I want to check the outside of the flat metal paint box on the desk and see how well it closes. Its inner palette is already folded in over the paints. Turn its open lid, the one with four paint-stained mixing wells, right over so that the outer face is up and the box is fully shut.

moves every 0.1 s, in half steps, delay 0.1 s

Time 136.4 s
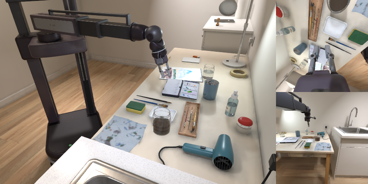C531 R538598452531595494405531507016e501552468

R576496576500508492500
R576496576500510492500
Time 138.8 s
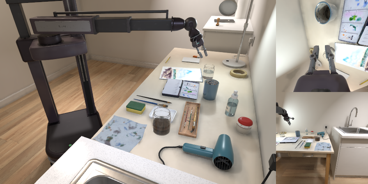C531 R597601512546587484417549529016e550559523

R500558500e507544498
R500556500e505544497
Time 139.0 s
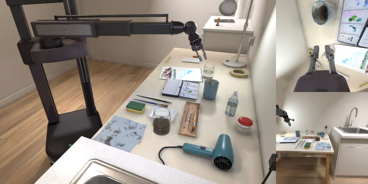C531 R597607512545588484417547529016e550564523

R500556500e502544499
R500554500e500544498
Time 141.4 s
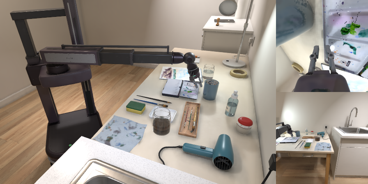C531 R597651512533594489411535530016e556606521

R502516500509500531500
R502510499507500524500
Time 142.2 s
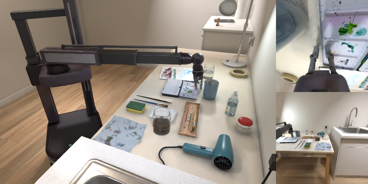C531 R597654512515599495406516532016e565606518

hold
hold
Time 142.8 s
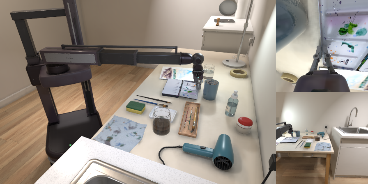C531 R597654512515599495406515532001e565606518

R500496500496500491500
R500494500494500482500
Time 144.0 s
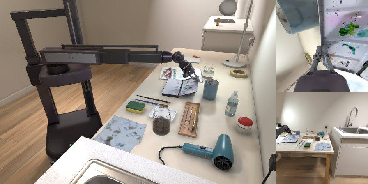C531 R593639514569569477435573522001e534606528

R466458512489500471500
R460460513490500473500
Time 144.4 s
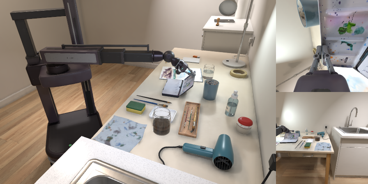C531 R584631517581551472452586516001e520606532

R440474521494500484500
R437482522496500489500
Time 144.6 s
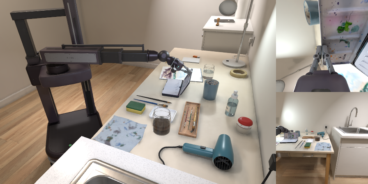C531 R578628519585545471458589514001e512606535

R435492522
R444498520
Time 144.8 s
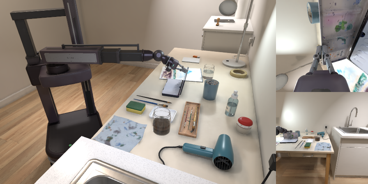C531 R571626521586542471460591514001e504606537

R460502513
R478504507
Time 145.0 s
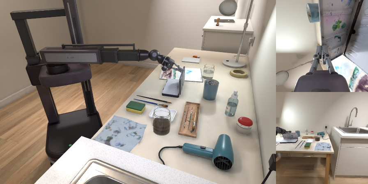C531 R567626523586543471459590514002e500605539

R489502504
hold
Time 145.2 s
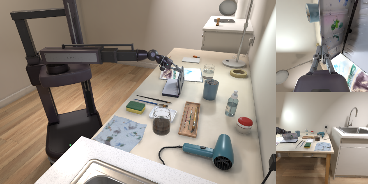C531 R565627523586543471460590514001e498606539

hold
R500500500500500502524
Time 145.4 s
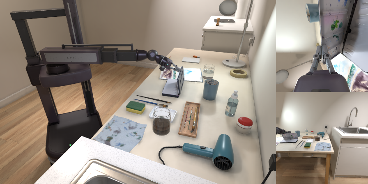C531 R565627523586543471460590514001e498606539

hold
hold
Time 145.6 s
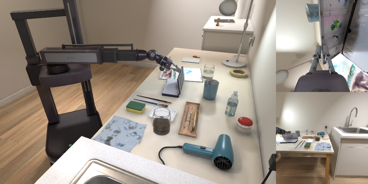C531 R565627523585543471459590513015e498606539

hold
hold
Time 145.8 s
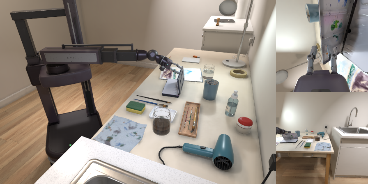C531 R565627523585543471459590513030e498606539

hold
R502502499
R509508496503500505500
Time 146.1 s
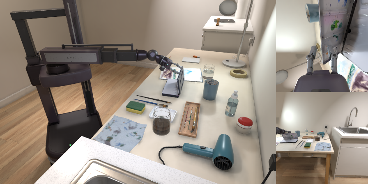C531 R565627523585543471459590513030e499606539

R514516495504500509500
R500520500504500511500
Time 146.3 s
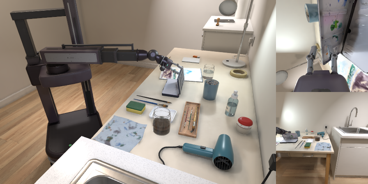C531 R566628523584545471457589515030e501606538

R480518506504500511500
R465514510504500511500
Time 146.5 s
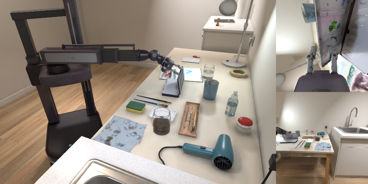C531 R566630523582549472453587516030e500606539

R460514513504500511500
R459518515505500514500
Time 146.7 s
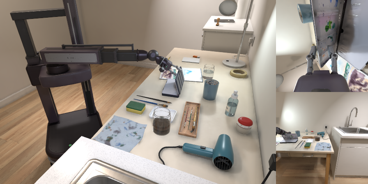C531 R562632524580553473450585517030e497606540

R459522515505500514500
R462526513506500518500
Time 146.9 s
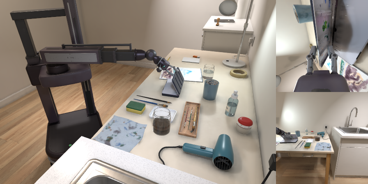C531 R557634526578557474446582518030e494606541

R464530512507500520500
R473536508510500527500
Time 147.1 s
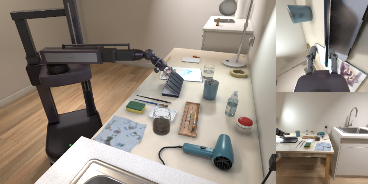C531 R553637527573563475440578520030e492606541

R483540504511500531500
R489540502511500531500
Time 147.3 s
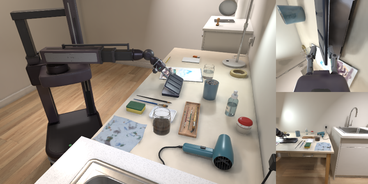C531 R550641528566571478432570523030e494606540

R491534502510500529500
R493526502509500525500
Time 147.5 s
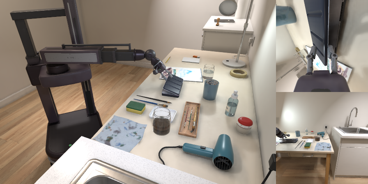C531 R549645528558579481425561525030e497606539

R495518503506500520500
R491510504505500514500
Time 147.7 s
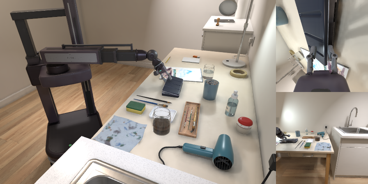C531 R549647529551584483420554527030e499606539

R489506504504500509500
R489508504504500511500
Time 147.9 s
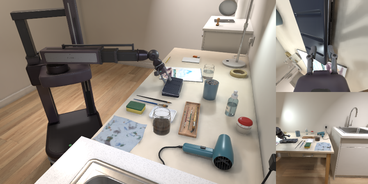C531 R548648529547587484418550528030e500606539

R491514502505500515500
R493512502505502515500
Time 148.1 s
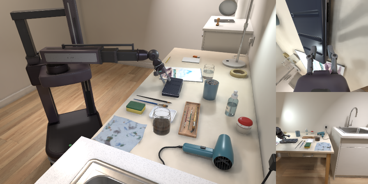C531 R546649530543589485415545528030e501606538

R496510501504500511500
R498508500504500509500
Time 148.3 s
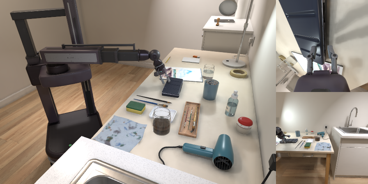C531 R546650530538591487413541530031e503606538

R500506500504500509500
R500504500
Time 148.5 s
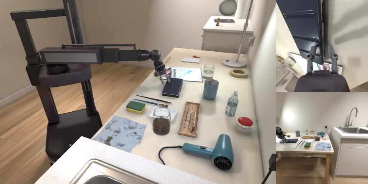C531 R546651530536593488412538530031e504606537

hold
R500498500498500493500
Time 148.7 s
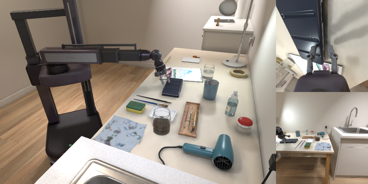C531 R546651530535593488412537530031e504606537

R500492500495500486500
R498492500496500489500
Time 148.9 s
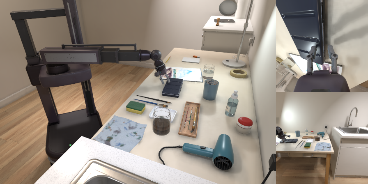C531 R546651530538592487413540530030e502606538

hold
hold
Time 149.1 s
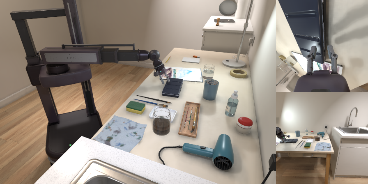C531 R545650530541590486415543529030e501606538

hold
R500492500496500491540
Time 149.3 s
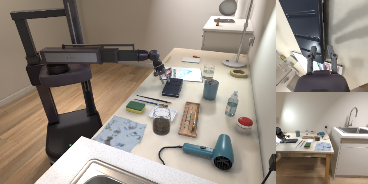C531 R546650530541590486415543529030e501606538

R500484500494500482500
R496480501493500478500
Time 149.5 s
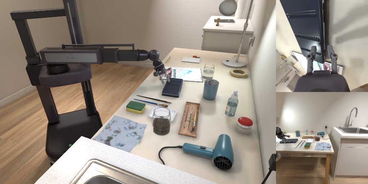C531 R546649530545588485417547528035e498606539

R496478501493500478500
R498482501494500482500
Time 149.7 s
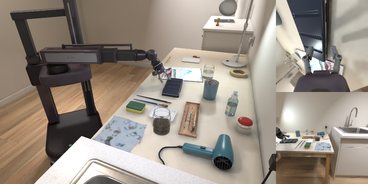C531 R545647530552584482421555527058e494606540

R498486501495500488500
R498492500498500493500
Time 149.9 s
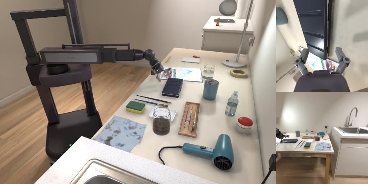C531 R545645530557580481424560526070e492606541

R500496500
hold
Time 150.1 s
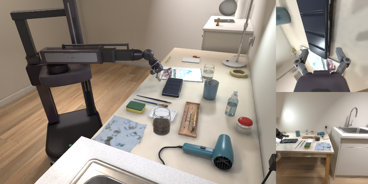C531 R545644530558579480426562526070e491606541

R500500500
hold
R500492500e500492500
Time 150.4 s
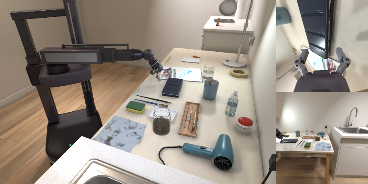C531 R545644530558579480426562526070e491606541

R500476500e500476500
R500460500e500462500
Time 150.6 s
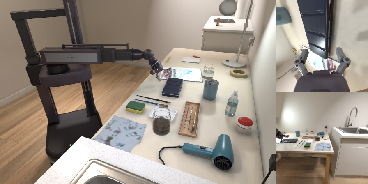C531 R545643530558579480426562526070e491604541

R500448500e496456501
R500440500e493456502
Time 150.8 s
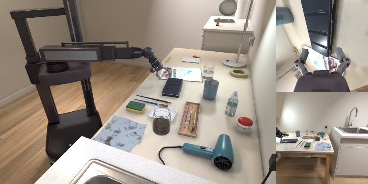C531 R545638530559579480426562526070e491599541

R500444500e494456501
R500448500e498456500
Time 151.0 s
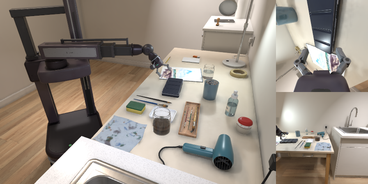C531 R545633530560578480427563525070e491594542

R500448498e500456500
R500446498e498456500
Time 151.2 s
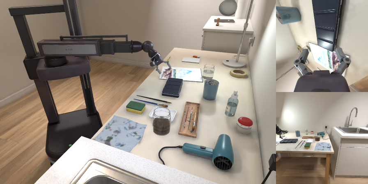C531 R545628530560578480426563525070e491589541

R500452500e500456500
R500464500e504460499
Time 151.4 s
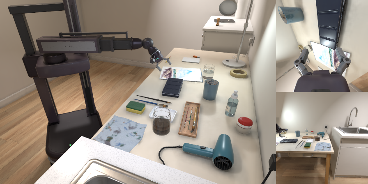C531 R545623530560578480427563525070e491584541

R500480500e504478499
hold
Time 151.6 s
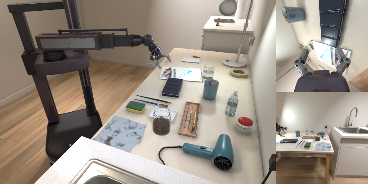C531 R545619530558579480426562526070e491580541

hold
hold
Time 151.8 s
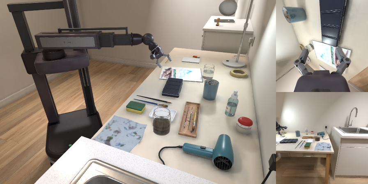C531 R545619530558579480426562526070e491581541

hold
hold
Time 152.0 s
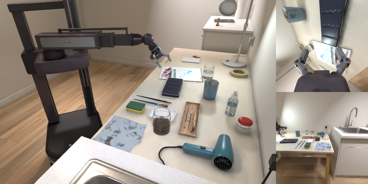C531 R545619530558579480426562526070e491581541

hold
hold
